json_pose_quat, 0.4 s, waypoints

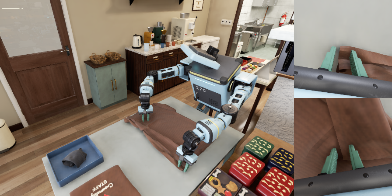R 614 -206 822, -1 1 -100, 87 -50 -1, 28. L 733 268 815, 17 0 -99, -1 -100 0, 34. Base. Camera 1288 586 1649, -56 -65 -51, -76 65 0
{"right": {"position": [0.614, -0.206, 0.822], "rotation": [0.007, -0.865, -0.502, 0.001], "gripper": 0.028}, "left": {"position": [0.733, 0.268, 0.815], "rotation": [0.002, 0.996, -0.004, 0.086], "gripper": 0.034}, "base": [0.000, 0.000, 0.000]}

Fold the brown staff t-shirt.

{"right": {"position": [0.614, -0.206, 0.819]}, "left": {"position": [0.733, 0.268, 0.809], "rotation": [0.001, 0.996, -0.004, 0.085]}}
